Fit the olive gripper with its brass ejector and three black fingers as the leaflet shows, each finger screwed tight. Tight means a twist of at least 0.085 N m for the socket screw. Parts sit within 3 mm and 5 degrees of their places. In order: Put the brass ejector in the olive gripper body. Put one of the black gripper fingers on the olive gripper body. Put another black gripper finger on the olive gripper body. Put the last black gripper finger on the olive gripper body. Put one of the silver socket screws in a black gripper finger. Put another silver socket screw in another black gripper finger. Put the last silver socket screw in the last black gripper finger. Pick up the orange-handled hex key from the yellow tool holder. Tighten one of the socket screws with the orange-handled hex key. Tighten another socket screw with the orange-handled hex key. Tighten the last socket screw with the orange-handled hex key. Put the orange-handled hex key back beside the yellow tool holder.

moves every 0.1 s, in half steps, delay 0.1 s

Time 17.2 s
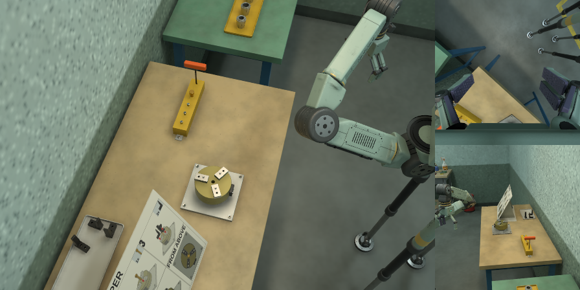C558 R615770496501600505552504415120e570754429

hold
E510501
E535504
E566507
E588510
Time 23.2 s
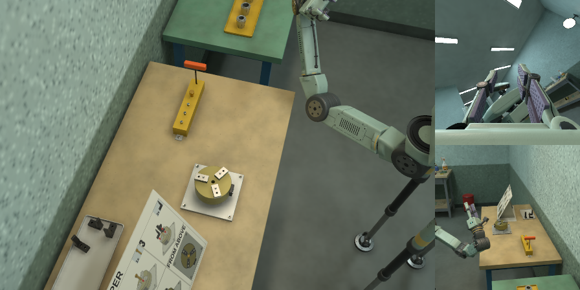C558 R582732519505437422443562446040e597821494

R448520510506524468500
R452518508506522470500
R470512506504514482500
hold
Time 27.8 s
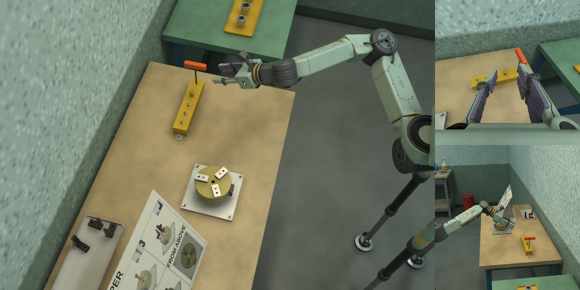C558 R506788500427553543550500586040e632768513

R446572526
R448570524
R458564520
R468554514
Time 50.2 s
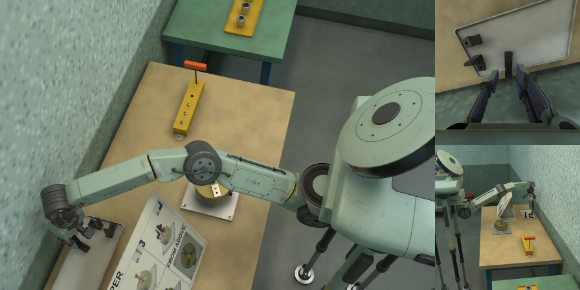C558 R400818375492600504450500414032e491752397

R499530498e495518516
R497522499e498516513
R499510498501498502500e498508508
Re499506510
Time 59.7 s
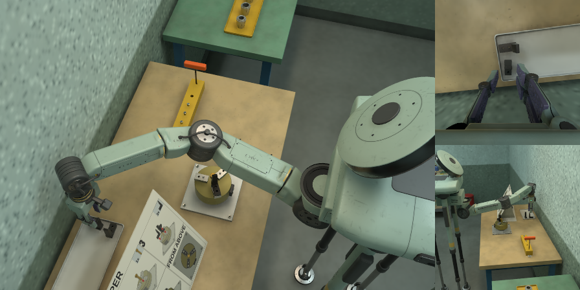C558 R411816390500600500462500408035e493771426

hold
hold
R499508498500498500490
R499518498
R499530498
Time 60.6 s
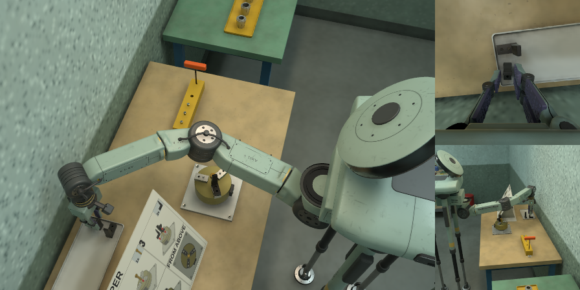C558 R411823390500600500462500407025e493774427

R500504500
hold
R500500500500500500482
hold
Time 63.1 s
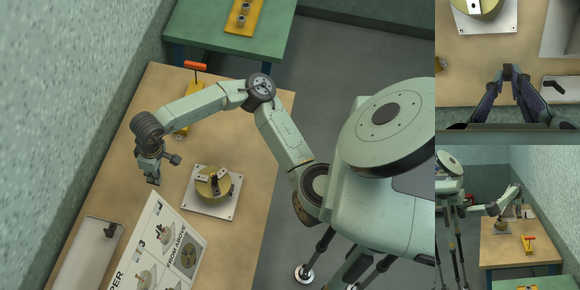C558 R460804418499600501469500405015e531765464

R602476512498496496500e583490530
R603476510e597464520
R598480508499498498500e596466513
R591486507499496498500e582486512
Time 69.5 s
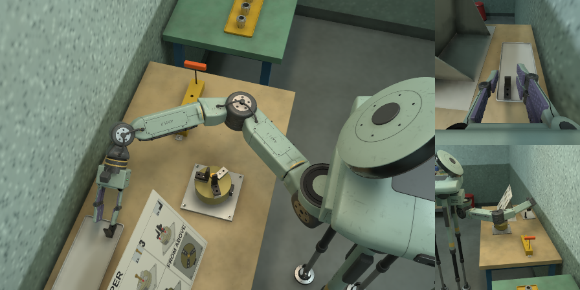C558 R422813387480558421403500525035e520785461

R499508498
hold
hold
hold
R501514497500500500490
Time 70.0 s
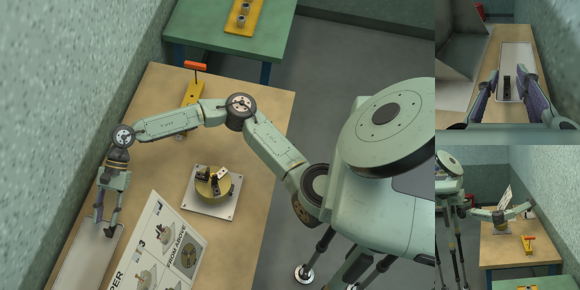C558 R422814386480557421403500525035e520786462

R500530496
R499540494e497514499
R499544494
R499536494
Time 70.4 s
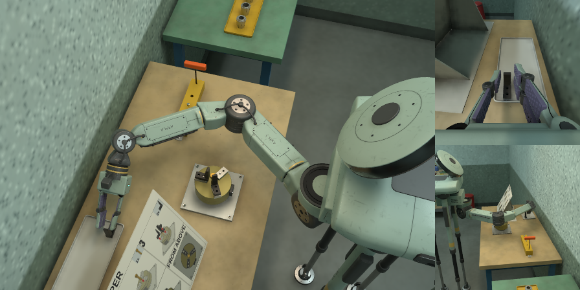C558 R422820385480557421403500525025e520788462

R500528496
R499516498
hold
hold
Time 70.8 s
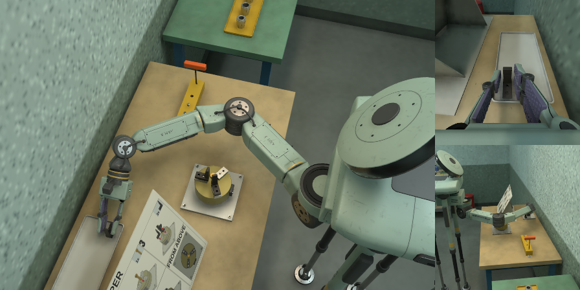C558 R422826385480557421403500525025e520791461

R500500500500500500482
hold
hold
hold
hold
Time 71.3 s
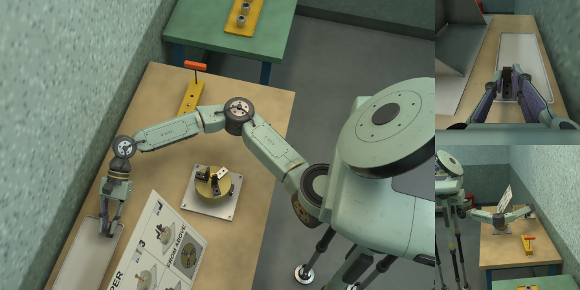C558 R422826385480557421403500525016e520791461

hold
hold
hold
R500482500
R502464504
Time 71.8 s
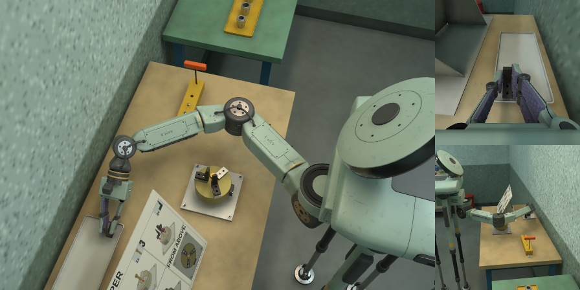C558 R422826385480557421403500525015e520791461

R516446516500504500500
R535440531500508500500
R555444550500512500500
R569452563500514500500e594466547
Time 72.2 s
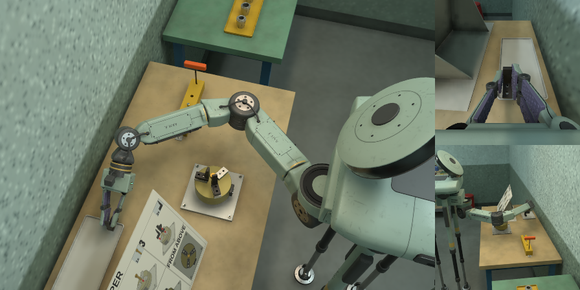C558 R425816388477558422404500528015e525786464

R574458569498516501500e604468544
R577456570498516501500e607474537
R580456568500516500500
R583456564499516498500
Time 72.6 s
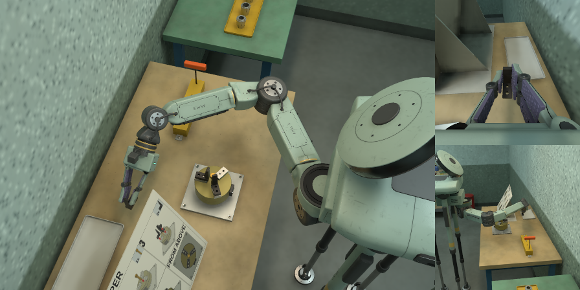C558 R440806402467557425408499539015e547779474

R587458555499516498500
R588458548499514498500
R594456542500516500500
R594456535500516500500
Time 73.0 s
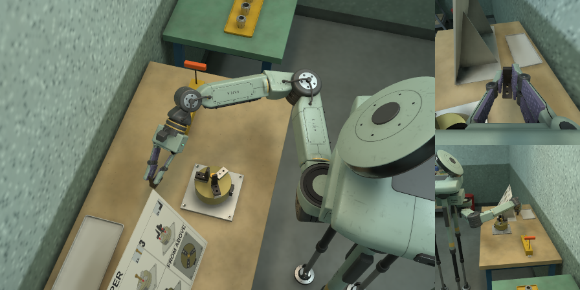C558 R459797414458557430414500551015e572774477

R599458530499514498500e620482478
R600460525499514498500
R599466519500514500500
R596474518500514500500
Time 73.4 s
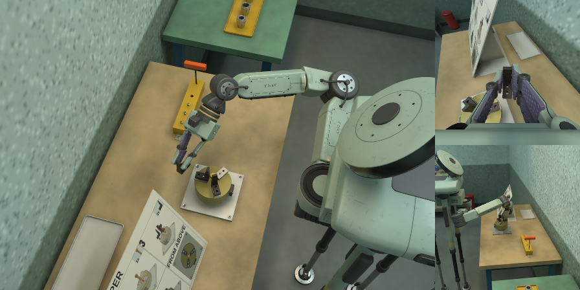C558 R480788420450558435421500561015e598771472

R586490515497512499500
R570508512497510499500
R555528509500508500500e567526463
R543546508500504500500e553528468
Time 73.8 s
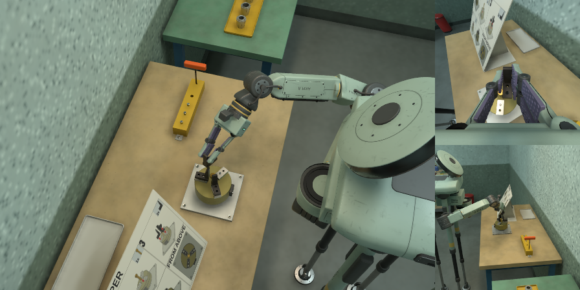C558 R498786423443557441428500569015e620775463

R530558504500502500500e536532478
R515558503499502498500
R505546502
R503534501
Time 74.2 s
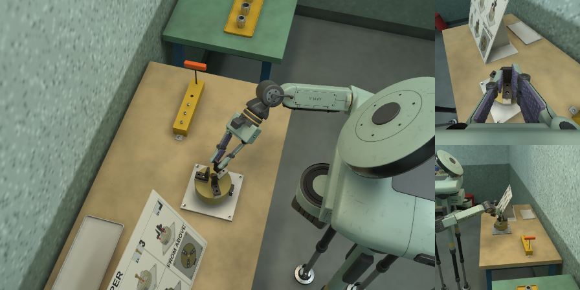C558 R505797424442557442430500571015e629782458

R501518502
hold
hold
hold
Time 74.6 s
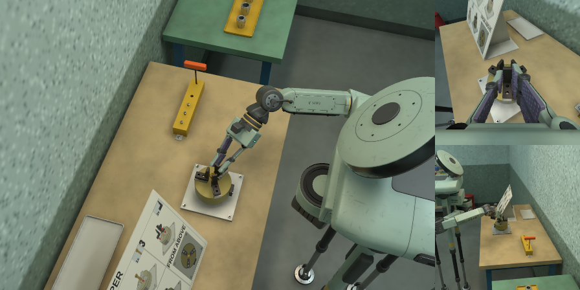C558 R505802425442557442430500571015e630784457

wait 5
R500504500
R500510500500498500500
R500512500
R500512500
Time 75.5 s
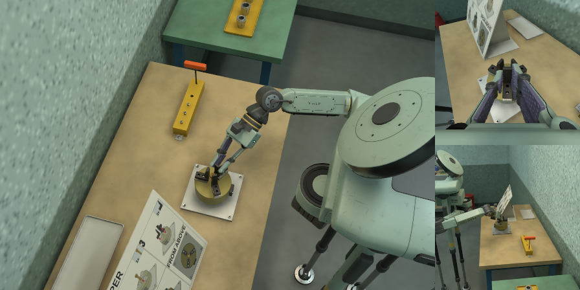C558 R505803425442557442429500571015e630784457

R502510499
R500508500
R500504500
hold
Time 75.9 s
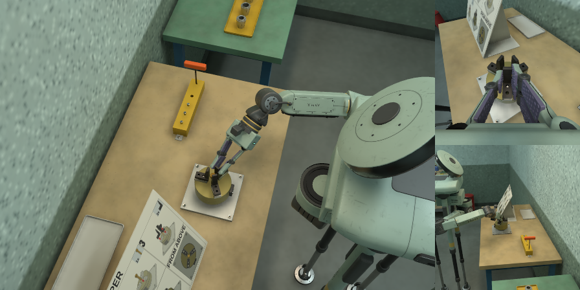C558 R505805424442557442429500571015e630785458

hold
R500502500500500500510
R500502500500500500509
hold
hold
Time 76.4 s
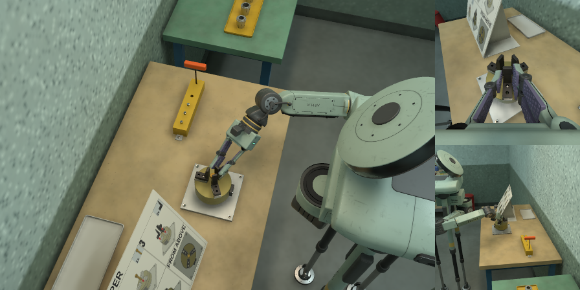C558 R505805424442557442429500571023e630786458

hold
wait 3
R500484500
R499466503
R497448506503502496500
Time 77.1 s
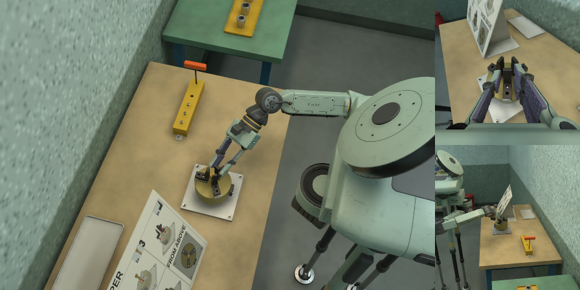C558 R505803425442557442429500571025e630785458

R492440514505504493497
R480446534508510486500e472420504
R472466552511514478500
R466488562513518474500
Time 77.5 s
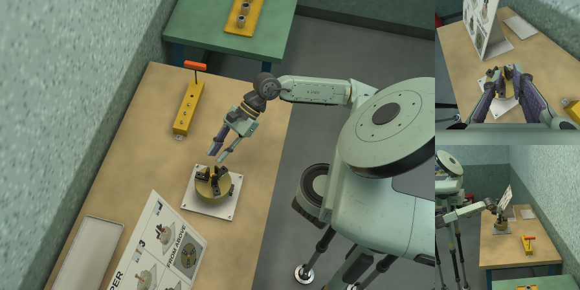C558 R503792430444565448433502574022e626774458

R463510566514518472500
R463526566516518471500e440446515
R463534566517520473500e434474525
R464536568517520473500e432492530
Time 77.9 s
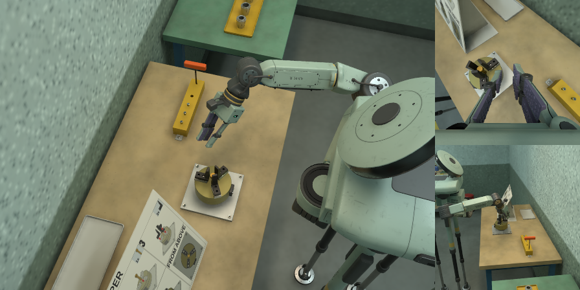C558 R495794444454580462444507583022e614758460

R466536567517520473500e428500530
R464538568517520473500e422506532
R462540569518520470500e417512532
R464540568518518470500e412514527
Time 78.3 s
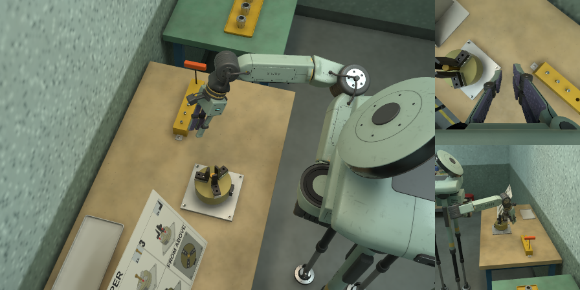C558 R487802458468592477458508591022e599757467

R466538567519518472500e414516522
R466536567519520472500e413512516
R465538565517520473500e409516513
R468538558515516473500e417512507
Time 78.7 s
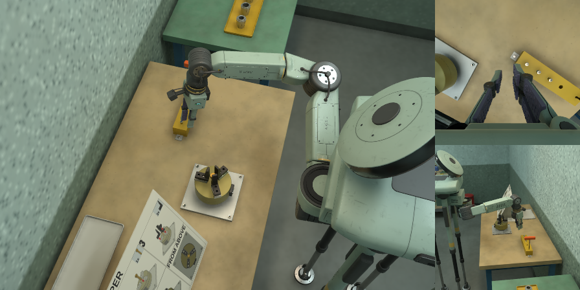C558 R480809473487599492473504596022e580760472

R475538550514514479500
R485534531508508486500
R493528513506504494500
R497518504
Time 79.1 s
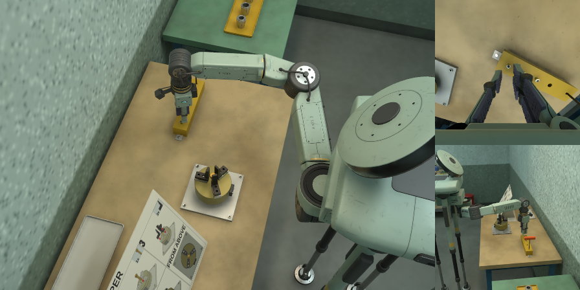C558 R475816481500600499481501598022e566762473

hold
R500502500500500500500
hold
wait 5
R500512500500500500496
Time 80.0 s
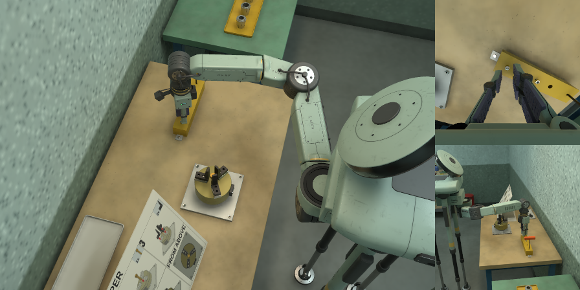C558 R475818482500600500481500598022e565763473

R499524498
R499526498
R500522500
R498514501
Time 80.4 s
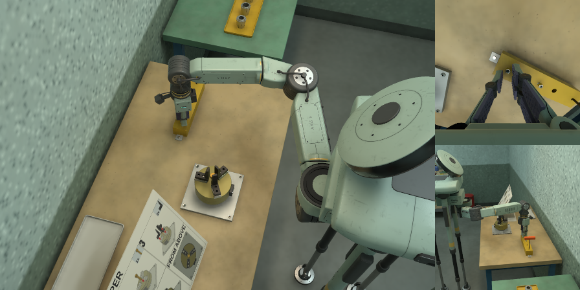C558 R475823481500600500481500598018e565765474

hold
R500500500
R501500502500500500482
R500500500
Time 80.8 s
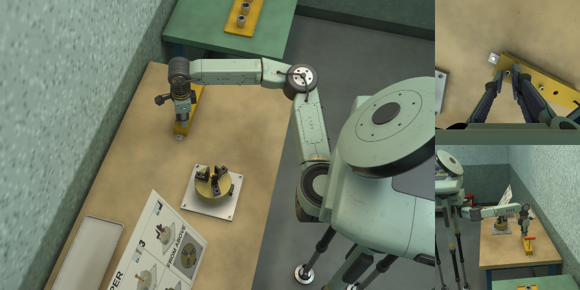C558 R475823482500600500481500598017e565765474

hold
hold
hold
hold
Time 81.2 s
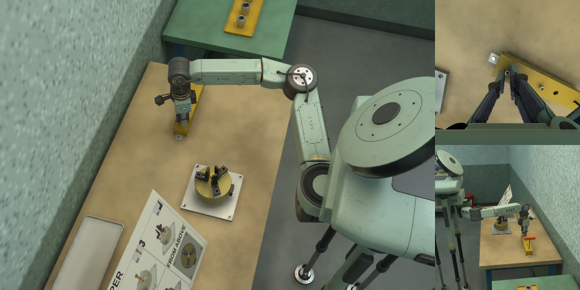C558 R475823481500600500481500598009e565765474

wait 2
R500484500
R504466495
R518456474500496500500
R534454449500492500500
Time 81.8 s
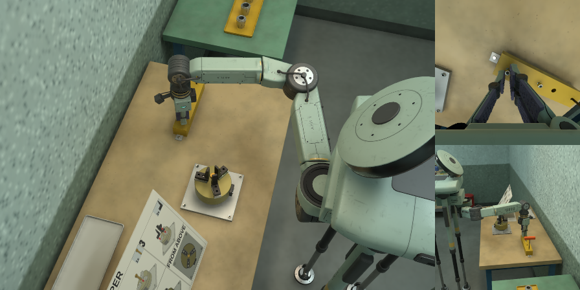C558 R475820481500600500481500598009e565764474

R549460427499490498500
R557468416499490498500
R558476411497490499500
R557476409497488499500e542510502
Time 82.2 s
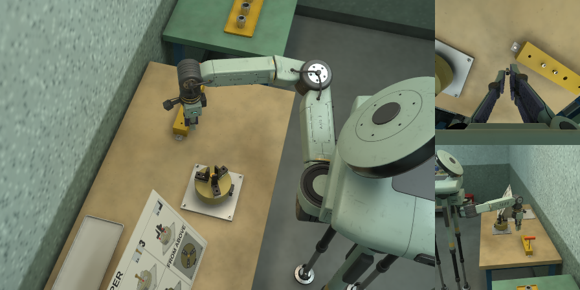C558 R484812467500600501475499597009e575758472

R560476410497488499500e536518503
R560476410498488496500
R559474413498488496500
R560474410497488499500
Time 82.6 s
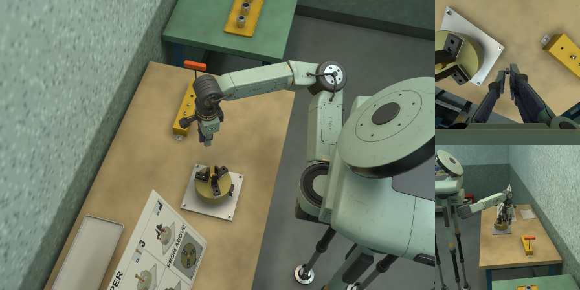C558 R498806445500600501465499594009e585757470

R553480418497490499500
R545488432499492498500
R528504455499494498500
R512516480
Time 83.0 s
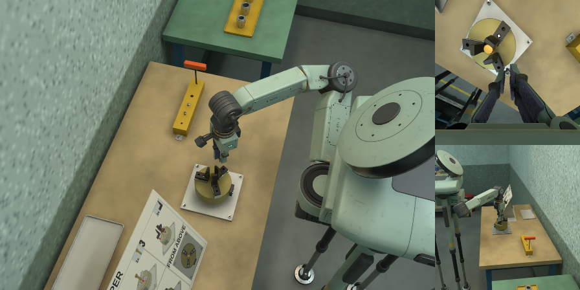C558 R508802431499600501460499591009e589755469

R503514494
hold
hold
hold
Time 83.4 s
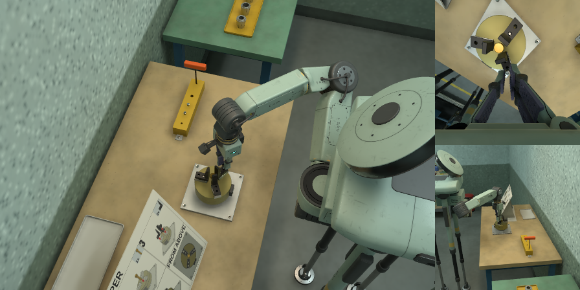C558 R510804428500600500458500591009e589755469

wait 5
R502506499
R502512499501500502500
R500514500
R500510500501500502500
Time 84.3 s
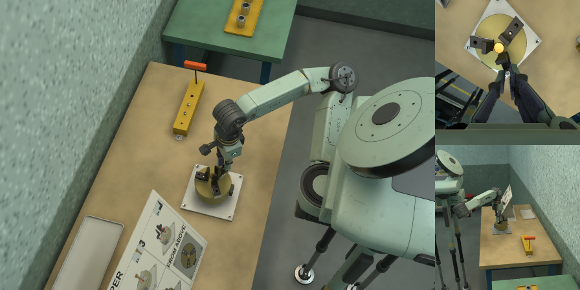C558 R510806428499600501458499591009e590756469

R500506500
hold
hold
R500504500
R500508500
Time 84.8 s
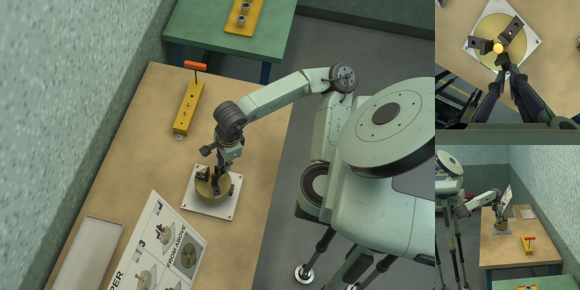C558 R510807428499600501458498591009e590756469

R500510500
R498510501
hold
R500502500
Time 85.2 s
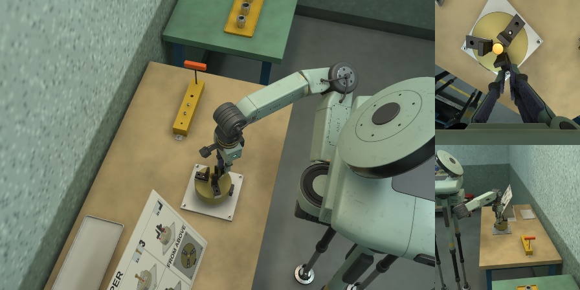C558 R510809428499600501458499591009e590757470

hold
hold
R500500500500500500510
R500500500500500500508
hold
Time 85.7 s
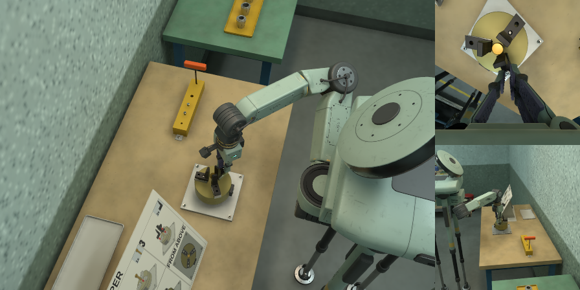C558 R510809428499600501458499591013e590757470

hold
hold
hold
R500486500
R497474506500500500505
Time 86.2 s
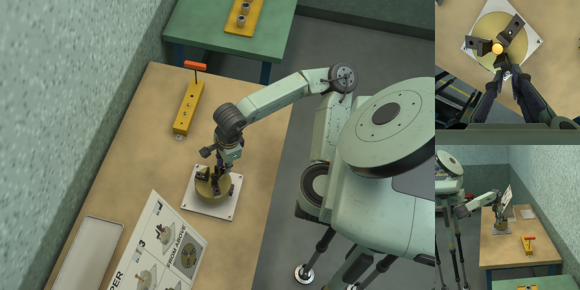C558 R510809428499600501458499591017e590757470

R482476530
R467486557500498500500
R455500577500496500500
R450512584500496500500
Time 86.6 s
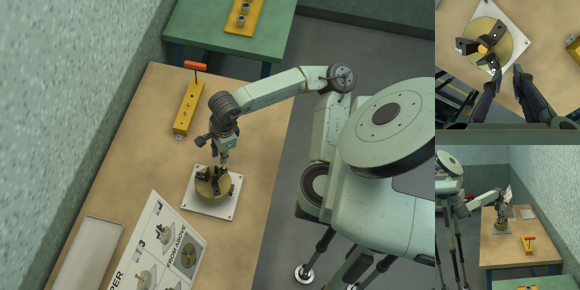C558 R505804436499600501458499591022e589757470

R448518588500496500500
R448518588500496500500
R450518587502496499500
R450518587503496501500
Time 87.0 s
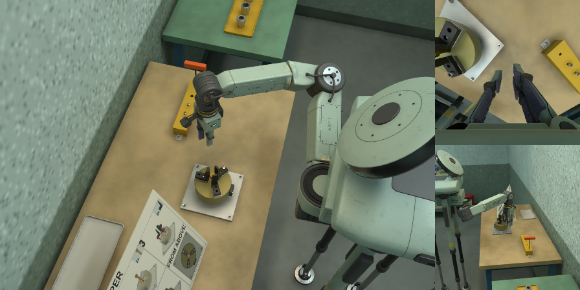C558 R494808455500600499455500589022e583762473

R449518590
R448516588501496502500
R448518588
R450518584502496499500
